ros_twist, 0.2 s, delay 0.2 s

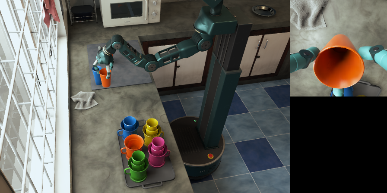R 678 5 270, 6 -2 -100, -96 28 -6, 65, tips 0 -40 152, 36 21 152, -35 20 152. Base. Camera 719 1382 1375, -15 -71 -69, -98 19 1

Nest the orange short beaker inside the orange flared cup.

twist: {linear: {x: -0.016, y: 0.291, z: -0.002}, angular: {x: 0.01, y: 0.00, z: 0.51}}
gripper: {position: 0.050}
thumb: {thumb_x: 0.000, thumb_y: 0.000, thumb_z: 0.000}
index: {index_x: 0.000, index_y: 0.000, index_z: 0.000}
middle: {middle_x: 0.000, middle_y: 0.000, middle_z: 0.000}
cmd_vel: {linear: {x: 0.000, y: 0.000}, angular: {z: 0.00}}
